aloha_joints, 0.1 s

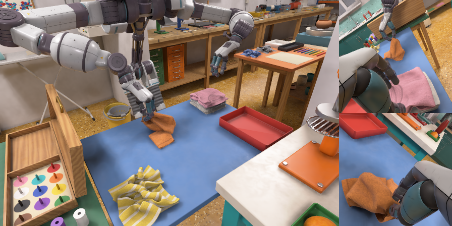R joints 115 76 -118 131 39 -46 61, 561 -283 96, 0 1 -100, 96 27 0, 0, tips 23 51 151, 28 72 155, 6 68 153. L joints 72 71 -58 123 104 -55 -40, 525 199 176, -1 -14 -99, -17 98 -13, 44, tips 21 -26 153, 30 -90 155, 6 -91 155. Torso joints 483. Base. Camera 1302 -621 585, -73 46 -51, 55 83 -5
[1.251, 1.238, -1.011, 2.153, 1.816, -0.959, -0.695, 0.37, 0.021, -0.026, 0.153, 0.030, -0.090, 0.155, 0.006, -0.091, 0.155, 2.000, 1.320, -2.062, 2.281, 0.678, -0.804, 1.066, 0.00, 0.023, 0.051, 0.151, 0.028, 0.072, 0.155, 0.006, 0.068, 0.153, 0.483, 0.000, 0.000, 0.000]

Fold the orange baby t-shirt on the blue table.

[1.250, 1.238, -1.011, 2.153, 1.817, -0.959, -0.695, 0.38, 0.021, -0.025, 0.153, 0.030, -0.090, 0.155, 0.006, -0.091, 0.155, 2.028, 1.309, -2.038, 2.291, 0.737, -0.828, 1.032, 0.00, 0.026, 0.080, 0.137, 0.029, 0.048, 0.145, 0.007, 0.059, 0.149, 0.483, 0.000, 0.000, 0.000]
